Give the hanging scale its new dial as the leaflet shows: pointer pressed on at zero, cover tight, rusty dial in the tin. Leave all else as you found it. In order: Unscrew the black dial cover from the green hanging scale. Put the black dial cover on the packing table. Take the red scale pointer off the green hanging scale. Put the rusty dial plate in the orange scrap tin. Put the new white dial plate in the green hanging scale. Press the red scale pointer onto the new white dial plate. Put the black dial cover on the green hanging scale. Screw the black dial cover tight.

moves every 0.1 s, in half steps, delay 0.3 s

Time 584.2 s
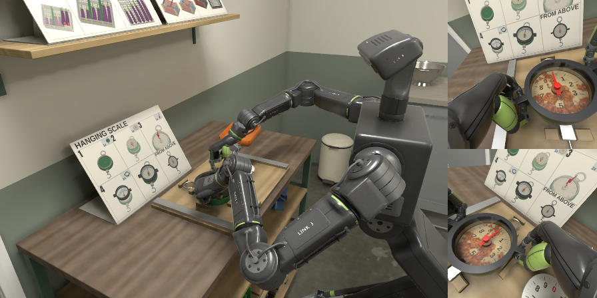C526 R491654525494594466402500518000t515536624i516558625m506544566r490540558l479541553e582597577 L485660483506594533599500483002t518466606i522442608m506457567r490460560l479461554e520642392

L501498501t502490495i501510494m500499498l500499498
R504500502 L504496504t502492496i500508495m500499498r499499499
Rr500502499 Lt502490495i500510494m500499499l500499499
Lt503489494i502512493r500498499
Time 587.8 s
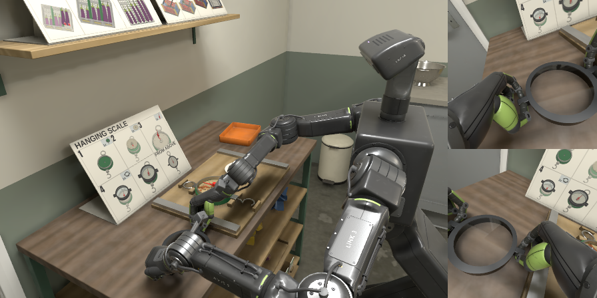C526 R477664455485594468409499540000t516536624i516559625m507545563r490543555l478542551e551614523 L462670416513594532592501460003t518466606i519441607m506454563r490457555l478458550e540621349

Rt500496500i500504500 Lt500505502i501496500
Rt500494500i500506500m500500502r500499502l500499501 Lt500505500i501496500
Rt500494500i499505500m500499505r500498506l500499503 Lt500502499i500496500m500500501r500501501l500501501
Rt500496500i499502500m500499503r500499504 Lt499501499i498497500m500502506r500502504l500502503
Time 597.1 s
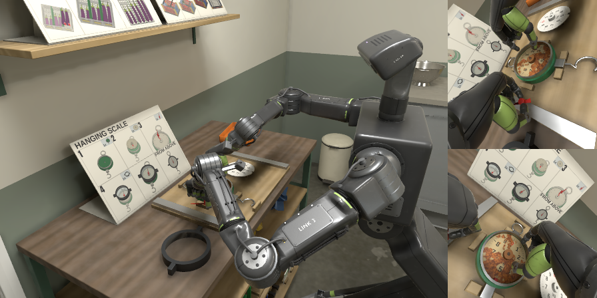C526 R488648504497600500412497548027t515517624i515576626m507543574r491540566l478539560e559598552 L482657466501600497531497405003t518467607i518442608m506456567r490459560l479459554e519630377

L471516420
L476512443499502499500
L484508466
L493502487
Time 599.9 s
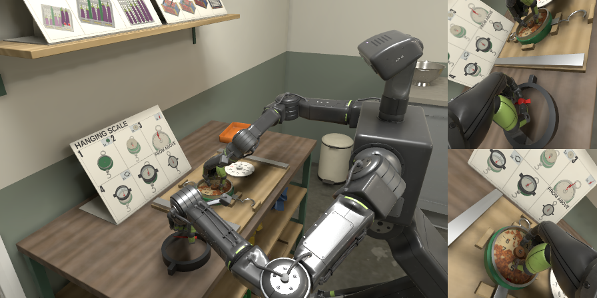C526 R488657503497600502413496549014t515527625i516569625m507543574r490540566l479539560e559602551 L473663439501600497528497404003t517467607i518442608m506456568r490459561l478460555e527626363

Rt500504498i500495499m500500499r500500499l500500499
Rt501510497i501490497m500500497r500500497l501500497
Rt501514496i502487496 Lt501498498i501502499
Rm500500497r500500497l501500497
Rt501512497i501490497m500500497r500500497l501500497
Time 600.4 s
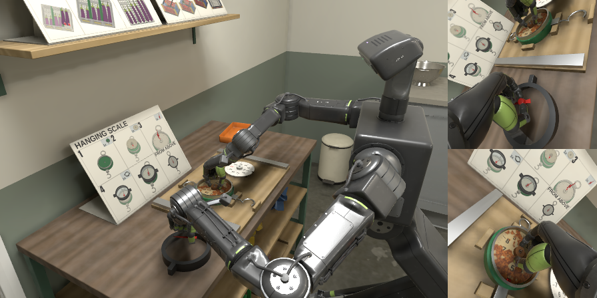C526 R488657503497600502413496549010t515530624i515566625m507543574r490540566l479539559e559602551 L473663439501600497528497404003t517467607i518442608m506456568r490459561l478460555e527626363

Rt500507498i500494498m500500497r500500497
Rt500506499i500495499m500500497r500500497l500500498
R503496500m500500497l500501498
R503486500m500500497r499501498
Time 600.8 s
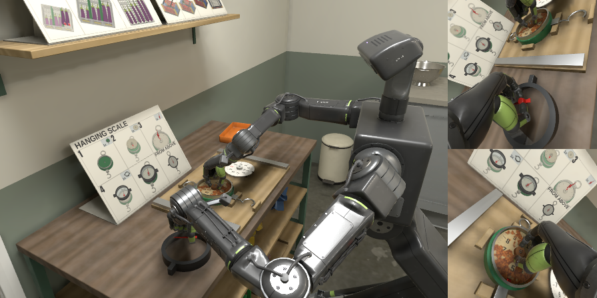C526 R488657503497600502413496549009t515531624i516565625m507544569r490540562l480539555e559602551 L473663439501600497528497404003t518466606i519441608m506456568r490459561l478460555e527626363

R501474501m500501498l500501499
R501464501
R504456504
R508450514r500502499l500501500
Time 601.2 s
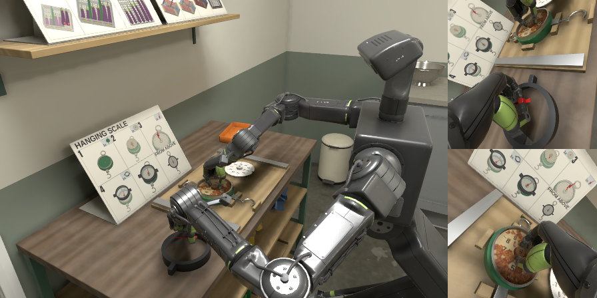C526 R488656503497600502413496549009t515530624i515566625m507544566r490540559l479540553e559601551 L473663439501600497528497404003t518466606i519441608m506456568r490459561l478460555e527626363

R513452531
R526470561500504500500 Li500503498r500500499l501499499
R538490586500506500500 Lm500500499
R540502597500506500500
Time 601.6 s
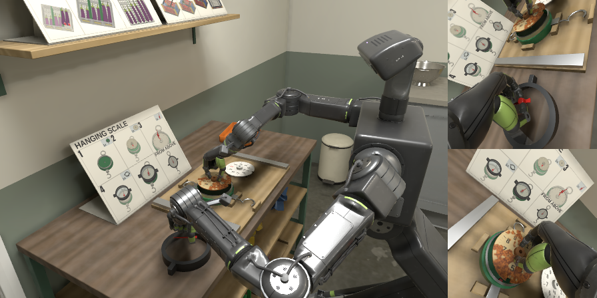C526 R488646505497600502413496549010t515530624i515566625m507544565r490542558l478541553e560595554 L473663439501600497528497404003t518466606i519441608m506456568r490459561l478460555e527626363

R540502597500504500500 Li500504498
R540502594500504500500
R540502594500506500500
R540502594500506500500
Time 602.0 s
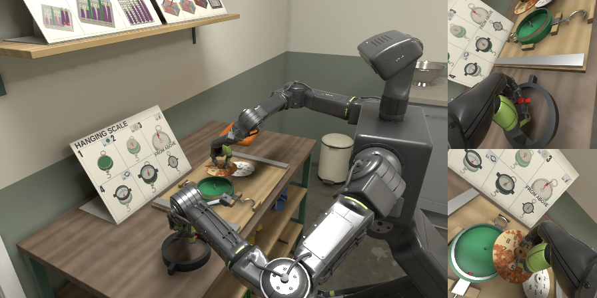C526 R496645524497600502415496553010t515530624i515566625m507544565r490542558l478541553e572595569 L473663439501600497528497404002t518466605i518441608m506456567r490459560l479459554e527626363

R540502597500506500500
R540502597500506500500
R540502597500506500500
R539502596500506500500
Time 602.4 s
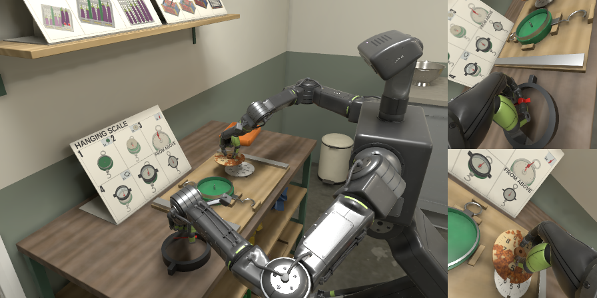C526 R504645545497600502417496556010t515530624i515566625m507544565r490542558l478541553e588596580 L473663439501600497528497404002t518466605i518441608m506456567r490459560l479459554e527626363

R540502594500506500500
R540502594501506501500
R539502596501506501500
R537504597500506500500
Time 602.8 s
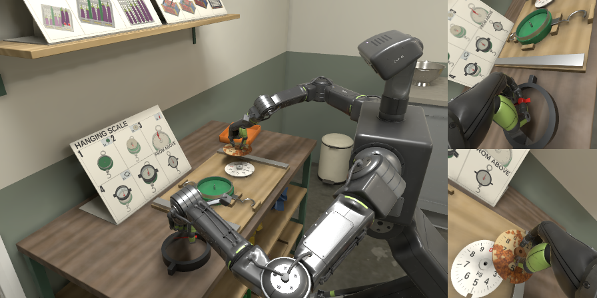C526 R513646566497600502420496560010t515530624i515566625m507544565r490542558l478541553e604597587 L473663439501600497528497404002t518466605i518441608m506456567r490459560l479459554e527626363

R535504597500506500500
R526504600503508500500t500507498i501492498
R518504599503510500500t500506498i501493498 L501498499
R509506599501510501500 Lt499499500i501504498r500499499l500500499
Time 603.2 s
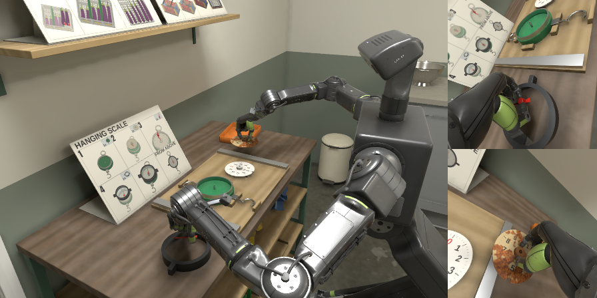C526 R521648587496600503423495563010t515530624i515566625m507544565r490542558l478541553e618598590 L473663439501600497528497404002t518466605i518441608m506456567r490459560l479459554e527626363

R501506602501510501500t500508498i501492498m500500499r500500499l500500499
R492506602501512501500t501510497i501491498e477498500
R484508599501514501500t501511497i501490498m500500498r500501499
R475508593501514501500t502513496i502488497r500501499l500501499
